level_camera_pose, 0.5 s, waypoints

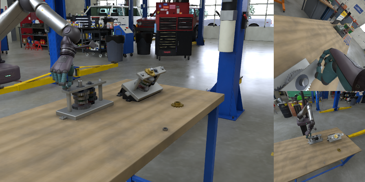R -281 279 1037, 1 100 1, -19 1 -98, 5, tips 17 32 107, 20 60 108, 7 45 63, -10 43 56, -22 42 51. Base. Camera 1256, 0 27 96, 100 0 0
R430570509501600501481501402005t500500500i500500500m500500500r500500500l500500500 B500500500

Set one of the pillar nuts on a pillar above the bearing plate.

R430570509500600500468500405000t501509496i500491496r501499500
